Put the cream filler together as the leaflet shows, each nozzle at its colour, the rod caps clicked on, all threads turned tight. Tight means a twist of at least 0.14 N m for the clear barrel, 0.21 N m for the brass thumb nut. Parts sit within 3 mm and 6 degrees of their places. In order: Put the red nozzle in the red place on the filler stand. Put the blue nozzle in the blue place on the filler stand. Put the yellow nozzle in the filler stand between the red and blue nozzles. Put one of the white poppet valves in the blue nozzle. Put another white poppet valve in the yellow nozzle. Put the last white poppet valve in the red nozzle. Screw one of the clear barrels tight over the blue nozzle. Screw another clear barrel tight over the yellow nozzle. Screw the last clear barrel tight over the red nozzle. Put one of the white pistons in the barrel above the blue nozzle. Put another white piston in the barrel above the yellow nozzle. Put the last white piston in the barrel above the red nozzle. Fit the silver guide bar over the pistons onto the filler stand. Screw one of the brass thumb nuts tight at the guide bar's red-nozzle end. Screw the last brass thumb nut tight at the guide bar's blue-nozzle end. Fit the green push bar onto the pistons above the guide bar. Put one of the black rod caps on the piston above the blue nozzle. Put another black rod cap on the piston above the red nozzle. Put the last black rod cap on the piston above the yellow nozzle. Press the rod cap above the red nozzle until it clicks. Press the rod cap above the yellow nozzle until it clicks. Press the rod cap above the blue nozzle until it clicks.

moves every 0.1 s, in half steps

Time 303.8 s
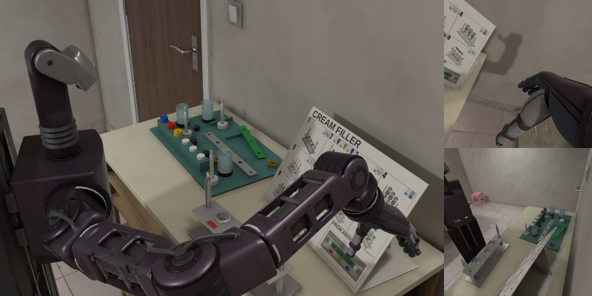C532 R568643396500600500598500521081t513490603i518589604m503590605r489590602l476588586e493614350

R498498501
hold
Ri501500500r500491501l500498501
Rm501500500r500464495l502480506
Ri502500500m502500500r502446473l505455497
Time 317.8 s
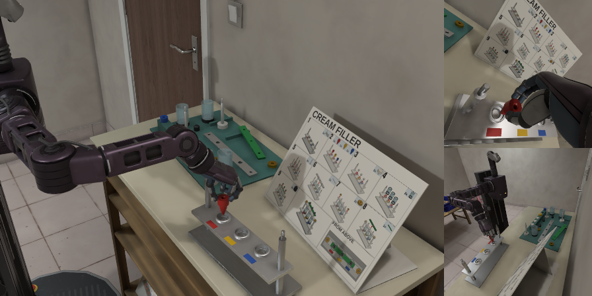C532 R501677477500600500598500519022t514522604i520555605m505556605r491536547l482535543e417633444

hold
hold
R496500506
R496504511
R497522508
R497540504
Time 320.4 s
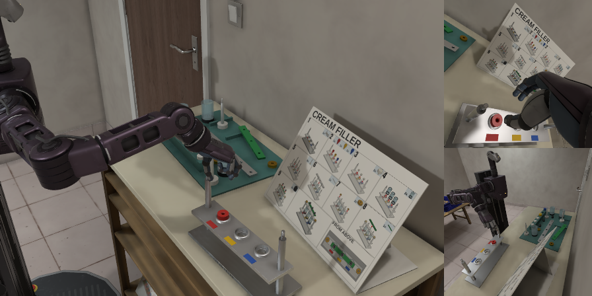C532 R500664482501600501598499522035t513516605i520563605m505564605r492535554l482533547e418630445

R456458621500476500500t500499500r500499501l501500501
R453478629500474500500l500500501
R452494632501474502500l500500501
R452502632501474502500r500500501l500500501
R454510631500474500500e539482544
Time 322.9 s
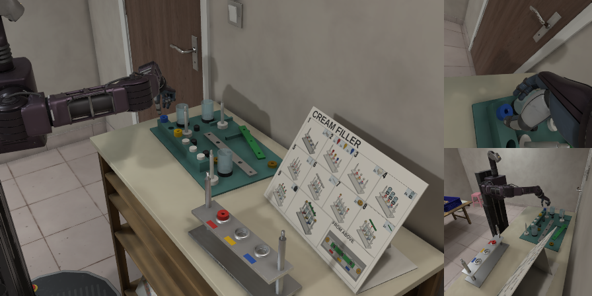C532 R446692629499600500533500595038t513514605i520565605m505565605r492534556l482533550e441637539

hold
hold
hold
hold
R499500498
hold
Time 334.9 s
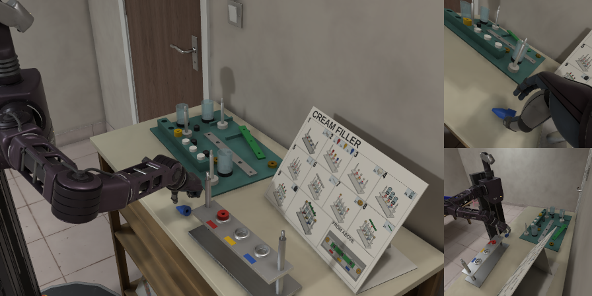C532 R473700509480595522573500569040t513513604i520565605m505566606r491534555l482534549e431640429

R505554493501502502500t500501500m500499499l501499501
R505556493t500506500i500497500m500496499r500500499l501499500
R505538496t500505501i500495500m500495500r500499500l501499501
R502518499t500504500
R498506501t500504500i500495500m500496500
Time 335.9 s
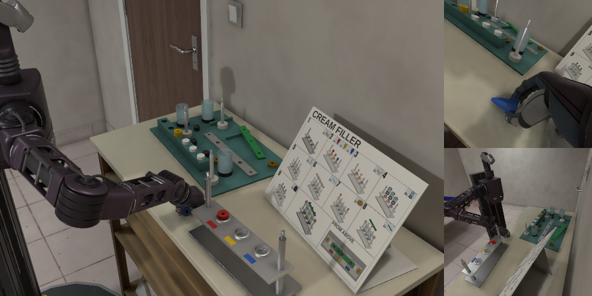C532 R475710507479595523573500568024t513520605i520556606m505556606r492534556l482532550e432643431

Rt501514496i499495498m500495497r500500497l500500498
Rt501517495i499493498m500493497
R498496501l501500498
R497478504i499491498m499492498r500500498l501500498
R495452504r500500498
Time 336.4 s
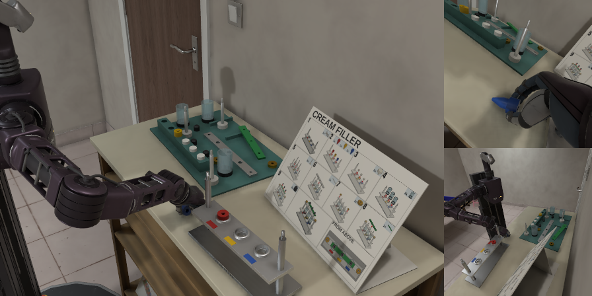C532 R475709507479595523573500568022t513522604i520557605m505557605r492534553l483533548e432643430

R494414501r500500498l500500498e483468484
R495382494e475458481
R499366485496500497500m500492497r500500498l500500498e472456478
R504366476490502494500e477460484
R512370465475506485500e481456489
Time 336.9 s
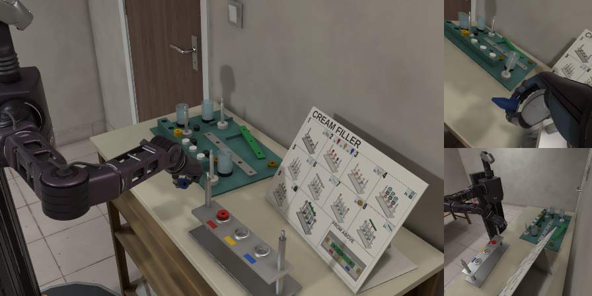C532 R475682504482596520574500568022t513522604i520556605m505556605r492534550l482533545e426634426

R520376455461508474500r500501498l500501499
R532386442451510468500
R542402431451512468500
R556424418451512468500
R567448408449512467500r500501499l500501499e498472505
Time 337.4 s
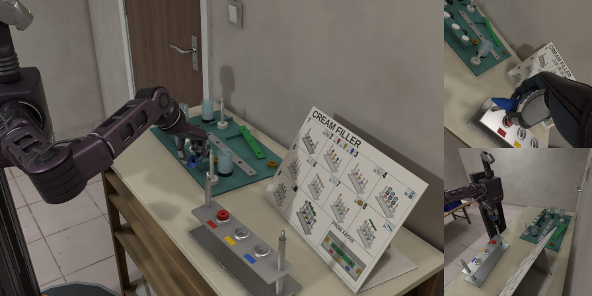C532 R484656487506599485580504560022t513522604i520556605m505556605r492534548l482534544e425624426

R576476404449512467500e495474503
R582500403448512465500e496482502
R584528407448512465500e504498503
R585548413450512466500
R585570422449512467500
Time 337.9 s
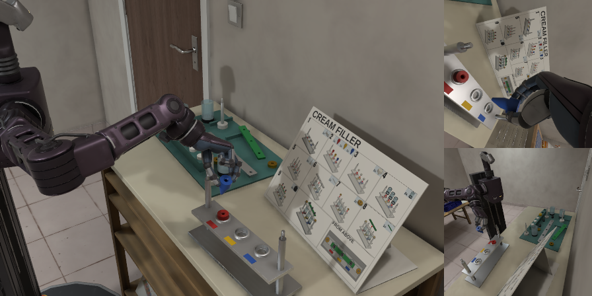C532 R502656465526582448586504550022t513522604i520556605m505556605r492535547l482535543e426622427

R584586431451510468500
R578598445465506477500
R570600456481502487500
R544570472
R517532490
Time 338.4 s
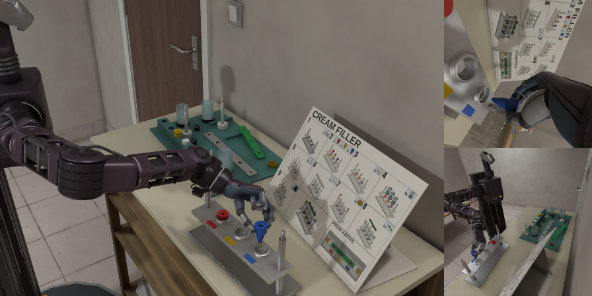C532 R523677449535558426590501543022t513522604i520556605m505556605r492535547l482535543e434629433

R500506500499498498500
hold
hold
R497518504
R498534505
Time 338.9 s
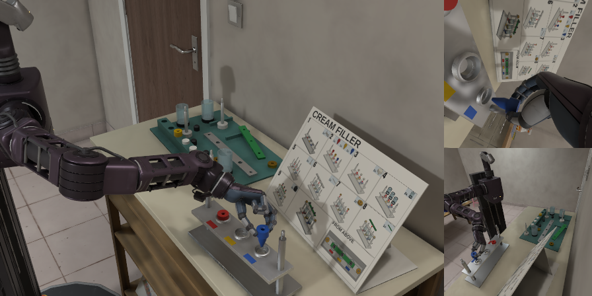C532 R523678449536558427590500544022t513522604i520556605m505556605r492535547l482535543e435630433

R498544505
R497542504
R496534502
R498524501
R499514503
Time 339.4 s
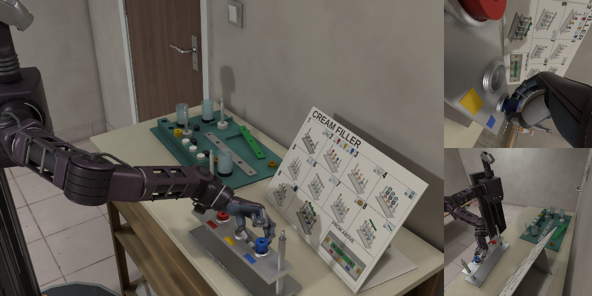C532 R523688449536558427590500544022t513522604i520556605m505556605r492535547l482535543e436634435

Rt501512497i499494498m500494498
R497504504t500504499i500498499m500498499
R498502501t500499500i500501500m500501500
Rt500497500i501504500m500504500
Rt500496500i501506500m500505500
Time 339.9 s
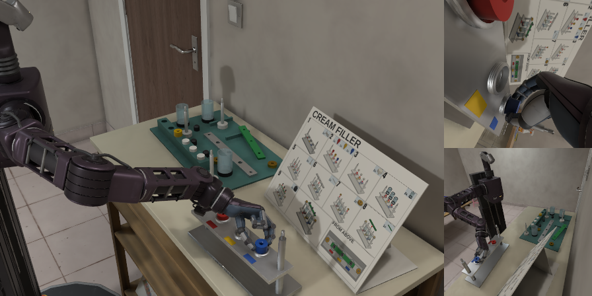C532 R523689449536558427590500544025t513519604i519556605m505557605r492535547l482535543e437634435

hold
Ri500505501m500503500r500500501l500500501
R499498503i500502500m500502500
R497492504l500499503
R493466512r500499505
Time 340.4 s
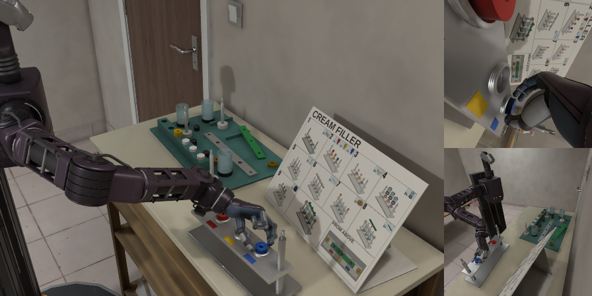C532 R523689449536558427590500544034t512516604i519563605m505562605r492535548l482535544e437634435

R489436523t500498500i500502500m500502500r500499504l501498504
R484402536
R479386548r500500502l500499503
R468392573506498504500
R461414599511494510500r500500502l500500501
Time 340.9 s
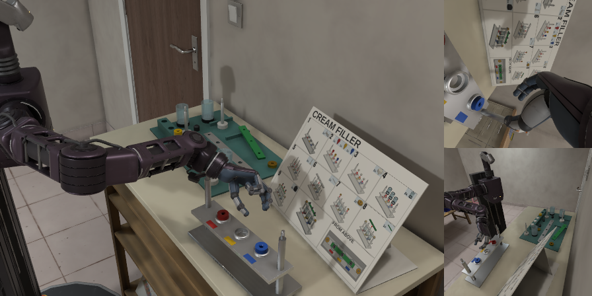C532 R519667459536559428589500545037t512514604i520564605m505564605r492534553l482532549e435626435

R453440615518490514500l500500501e513444532
R450456624521490516500r500500502e515434541
R450468626522490518500e515436546
R450478626522490518500e522458550
R449490629524490517500e526480550
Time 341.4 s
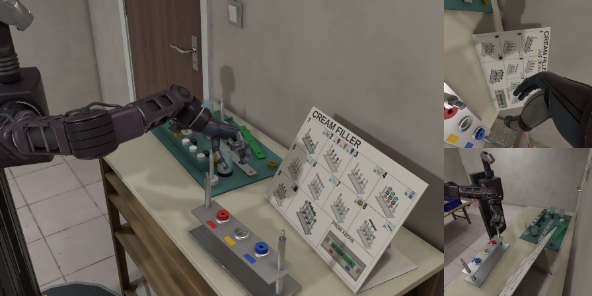C532 R507657489533575442585504553038t512514604i520565605m505564605r492534555l482532550e439612445

R449496629524490517500
R449502629524490517500
R448508627524488517500
R448512627524488517500
R450518626524490517500
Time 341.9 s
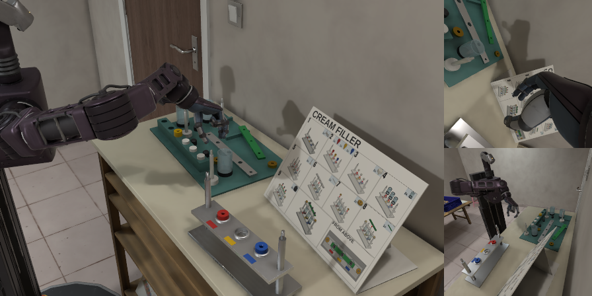C532 R494659521525589461579505561038t512514604i520565605m505564605r492534555l482532550e446610459

R450522626524490517500
R450526626524488517500e526510572
R451530625523488516500e524516573
R450534624523490516500e522522578
R450540624524490517500e520532579
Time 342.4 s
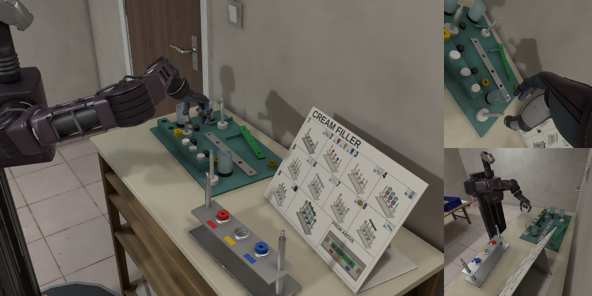C532 R483665550515597479573504568038t512514604i520565605m505564605r492534555l482532550e453613478

R451542621524488517500
R452548618524488517500
R453554615523490516500
R455560615516494510500
R455566615
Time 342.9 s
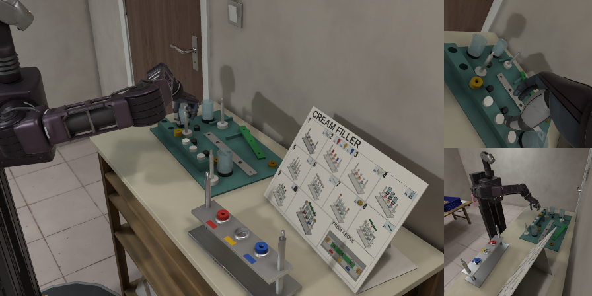C532 R471677580501600498567501575038t512514604i520565605m505564605r492534555l482532550e455625498

R454574613
R458576602e476570602
R473552564e483562561
R490522525e492534521
Re499504498
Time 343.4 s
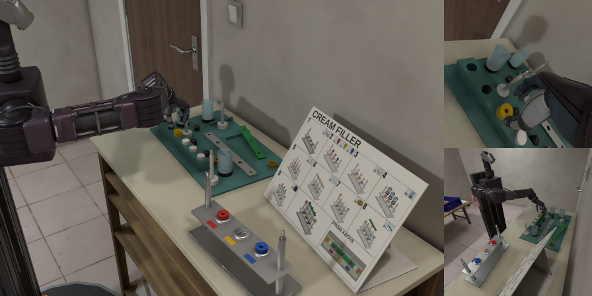C532 R462693602500600500566500575038t512514604i520565605m505564605r492534556l482532550e451637517

hold
hold
hold
R497522499
R499542498t500503500i500496500m500497500e499546498
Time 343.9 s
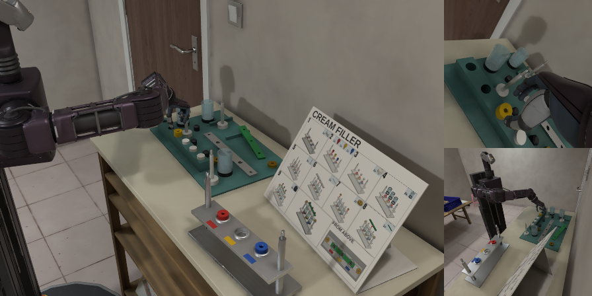C532 R462694602500600500566500575038t512514604i520565605m505564605r492534556l482532550e451638517

R497542499t500505500i500499500m500498500e498558496
R500528500t500504500i500497500m500496500e498542496
Rt500504500i500496500m500495500e498520501
R497504499t500504500m500495500
Ri500496500m500495500
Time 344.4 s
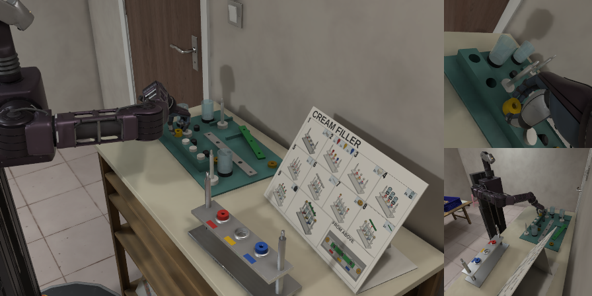C532 R462700602500600500566500575027t513520604i519559605m505558605r492534556l482532550e451646517

Rt500504500i500496500m500495500
Rt500499500i500496500m501500500
Ri500496500m500501500
Rt500506499i500499500m500497499
Rt501512497i500497499m499494498r500500497l501501498
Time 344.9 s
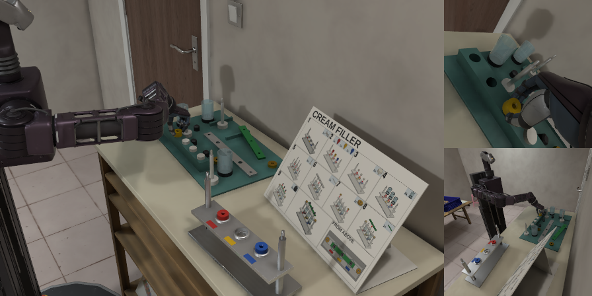C532 R462700602500600500566500575024t512520604i520556605m505557605r492534556l482532550e451646517

Rt501510498i500498499
R498490501t501507499m500496499
R498446501t501508499i499496499r499500498l500500498e504478498
R500398500t501510498i499495499m500495499r499500498e505452497
R501370493m500495498r500500498l500500498
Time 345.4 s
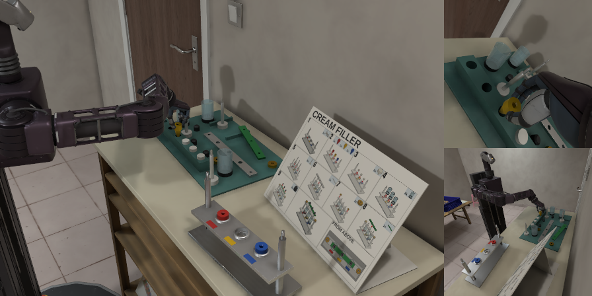C532 R462694602500600500566500575022t513522604i520557605m505556605r492534552l482533547e452642516

R505376478500504500500t501511497i499494499m500493498r500500498l500500498
R518414440500512500500r500500498e513420447
R534450399500522500500t501513497i499493499r500500498l500501498e518434414
R542474375501526502500t501515496i499492498m500493497r500501498e515440393
R545480367499528503500m500492497l500501498e509454389
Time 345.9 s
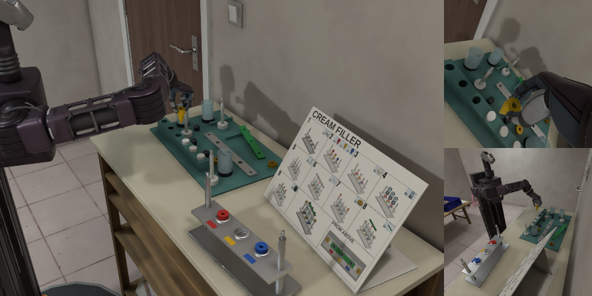C532 R468671585501600501575499566021t513522604i520556606m505555606r492534549l482534544e455625501

R544484370498528501500e500458389
R544486370498530501500r500501499l500501499e492462391
R542488371498528501500e486472392
R544488370498528501500e481484396
R543490373498528501500
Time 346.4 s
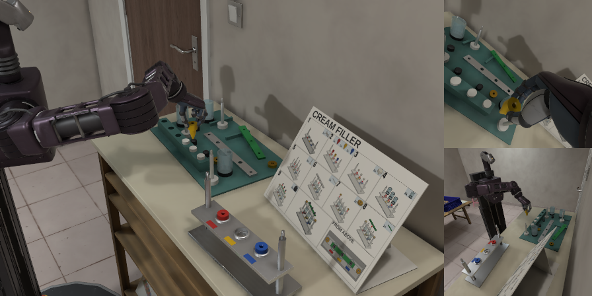C532 R480668553500600500589500547021t513522604i520556605m506555605r492536547l482535543e453617473

R543490373500528500500
R545490372500528500500
R545492372497528499500
R544494375497528499500
R542496375497528499500
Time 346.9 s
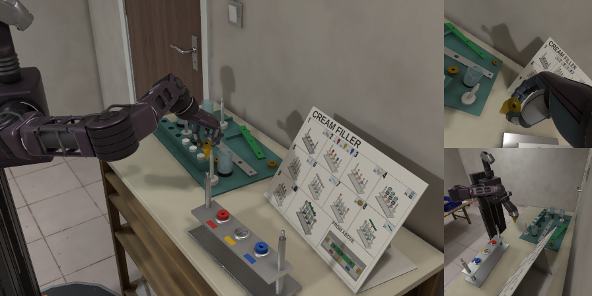C532 R491666520500600500597500524021t513522604i520556605m506555605r492536547l482535543e445620450

R543498373500528500500e458514431
R543500373500528500500e457510438
R545502372500528500500
R545506372497528499500
R544514375497528499500
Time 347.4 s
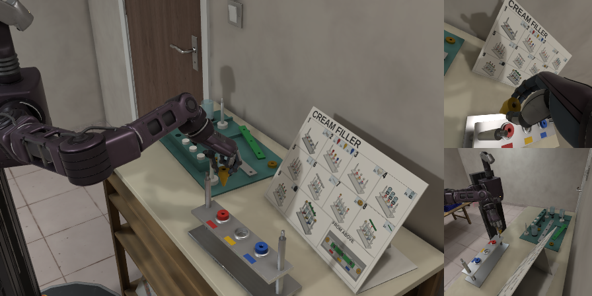C532 R503666488500600500600500500021t513522604i520556605m506555605r492536547l482535543e435623436

R542524375497528499500
R539544388500526500500
R534558404500522500500
R519546442
R506518480
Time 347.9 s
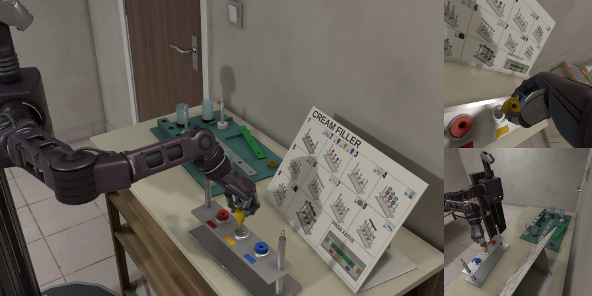C532 R512676464499600500598501482021t513522604i520556605m506555605r492536547l482535543e431630431

R497502499499502498500
R497496504
hold
hold
R500520500
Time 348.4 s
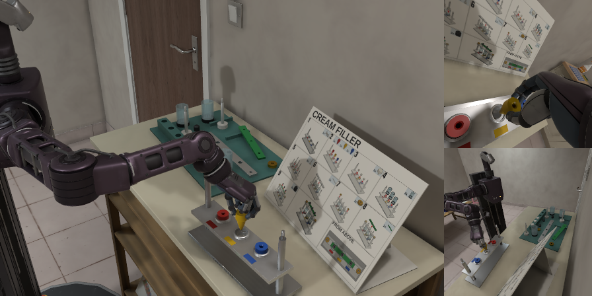C532 R512677462500600500598500480021t513522604i520556605m506555605r492536547l482535543e431630430

R499544498
R497556499
R498550501
R498538501
R498524501
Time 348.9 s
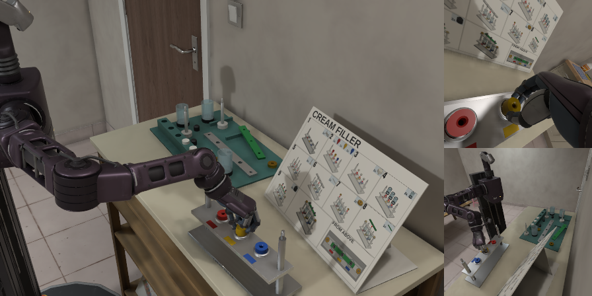C532 R512688462500600500598500480021t513522604i520556605m506555605r492536547l482535543e432634431

R496510502
R497504504t502512497i499494498m500495498
Rt501504499i500498499m500498499
Rt500499500i500501500m500501500
Rt499497500i500503500m500503500
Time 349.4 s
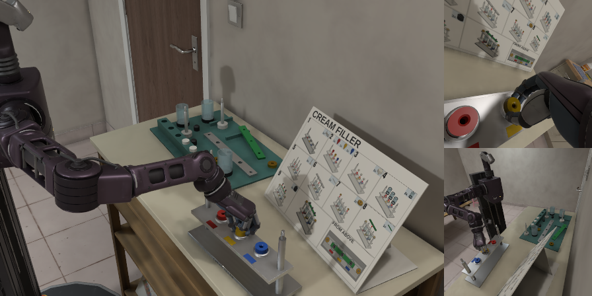C532 R512690462500600500598500480023t513521605i520557605m506555605r492536547l482535543e432634431

Rt500496500i500505501m500506501
Rt500495500i500506500m500508501r500500501l501498502
R500500500t500497500i500503500m500509501r500498505l501497503
Rt500499500m500508501r500499504l500499504
R499492503m500502500l500499503
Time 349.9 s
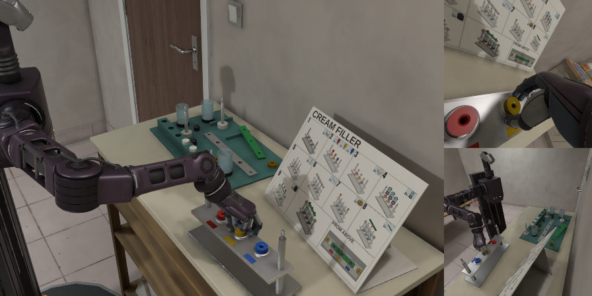C532 R512690462500600500598500480035t513516605i520562605m505564605r492534551l482533546e432634431

R496448506500498500500m500499500r500500502
R493402514500496500500t500502500i500499500m500499500r500499504l500500503
R485384543500488500500t500501500m500498500r500500502l500500501
R476398576500478500500m500498500r500500502l500500501
R468428604500470500500r500500501l501500501e513466518
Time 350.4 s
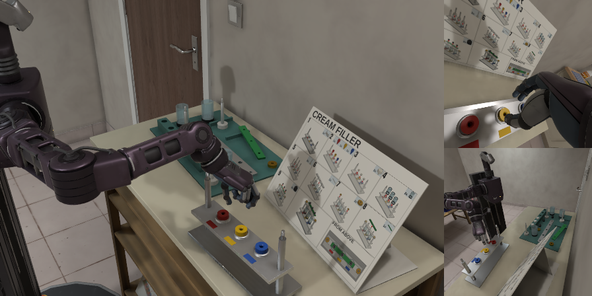C532 R510671470500600500599500488032t513517605i520561605m505563605r492534554l482533549e432628431

R463452617500466500500
R460472625498464501500
R459486628500462500500l500500501
R459496628500462500500
R459504628500462500500
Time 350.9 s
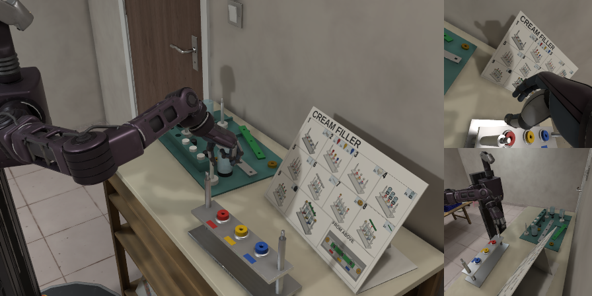C532 R501664500500600500598500519032t513517605i520561605m505562605r492534555l482533550e438623439

R459510628500462500500e537488553
R459516628503462501500e537490560
R458520626503464501500
R458526626500464500500
R460530625500464500500
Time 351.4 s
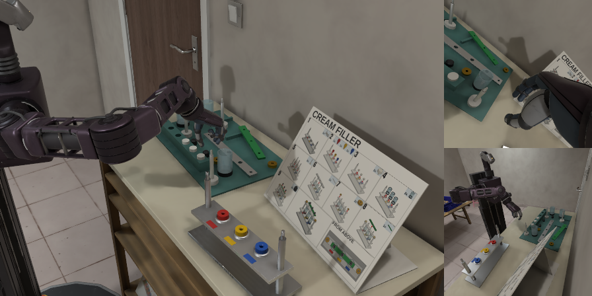C532 R491668531500600500587500549032t513517605i520561605m505562605r492534555l482533550e448622455

R460534625500464500500
R461540623502464499500
R462546620502464499500e525520585
R462552616502464499500
R462560611500468500500
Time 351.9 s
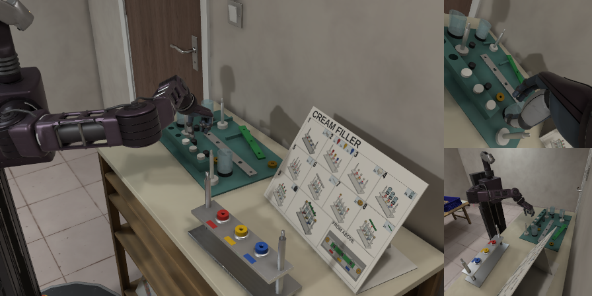C532 R482679561500600500568500573032t513517605i520561605m505562605r492534555l482533550e456626477

R467578598500472500500
R475588578502478499500
R486562544502486499500
R493526517
hold
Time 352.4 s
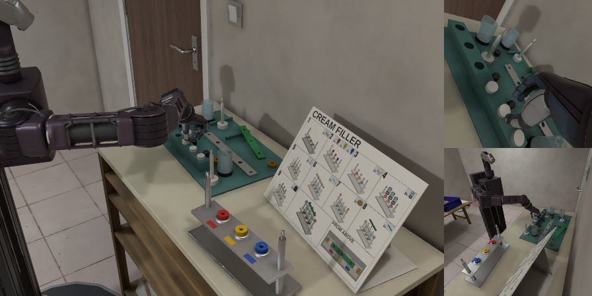C532 R476694577500600500555500583032t513517605i520561605m505562605r492534555l482533550e457636491

R497500499
hold
hold
R498520501
R498540501t500501500i500499500m500499500
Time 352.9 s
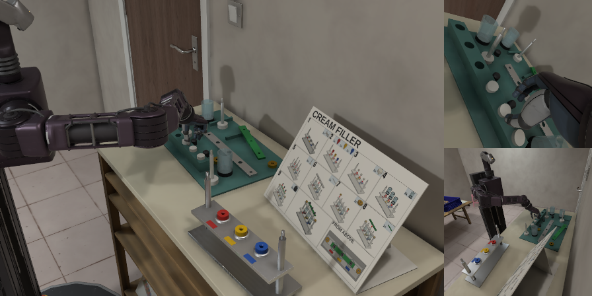C532 R476694577500600500555500583032t513517605i520561605m505562605r492534555l482533550e457637491

R498542501t500506499i500497499m500497499r500500499l500500499
R498526501t500505500i500495500m500495500r499500500l501500500
R498512501t500505500m500495500l501500500
Rt500503500i500496500m500496500r500500501l500500501
Rt500501500i500495500m500495500
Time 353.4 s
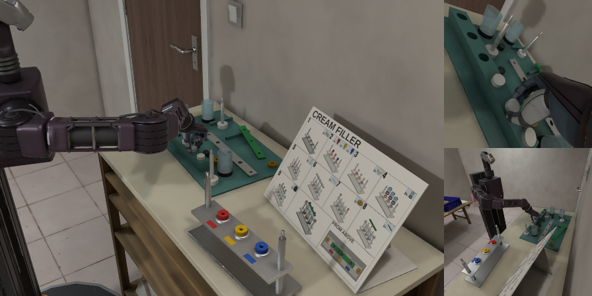C532 R476702577500600500555500583022t513522605i520556605m505556605r491534555l482533550e457641492

Rt500499500i500499500m500495500
Rt499500500m500499500
Rt500507498i500499499m500500499r500500499l500500499
Rt501512497i499496499m500498498r500500497l501500498
R496492502t501508498i499497499m500498499
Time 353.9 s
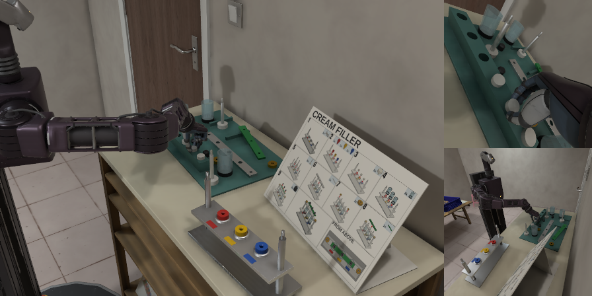C532 R476702577500600500555500583020t513523604i520555605m505555605r492534555l482533550e457641492

R496448502t501507499i499496499m500497499l501500498
R498400496i499495499m500496499r500500498l500500498
R506376475500506500500t501508499r500500498l500500498
R516384450500512500500t501508498r500500498l500500498
R528410420500520500500t501510498r500500498l501500498
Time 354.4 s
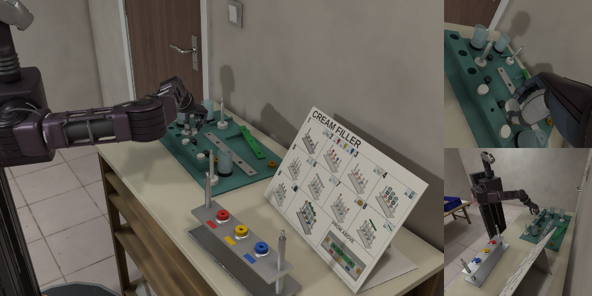C532 R477683574500600500558500582019t513523605i520555605m506554605r492534552l482533547e457628486

R535434397498524501500t501511497i500494498m499496498r500500498
R540458383498526501500m499495498r500500498l500501498
R541470378498528501500r500501498e476484403
R543482377500530500500e471488407
R542488375500530500500l500501499
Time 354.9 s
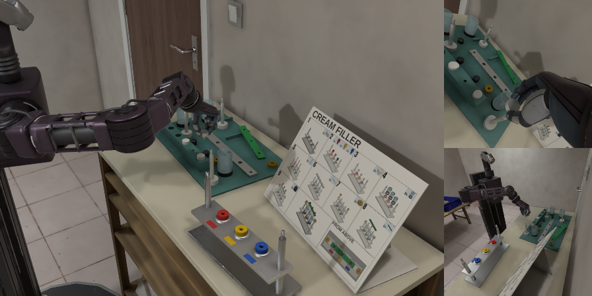C532 R488670544500600500575500566018t513524604i520555605m505554605r492534549l482534544e452622463

R543494377498528501500
R542498375498530501500r499501499l500501499
R543502377497530499500
R542506375499530498500
R542508375500528500500
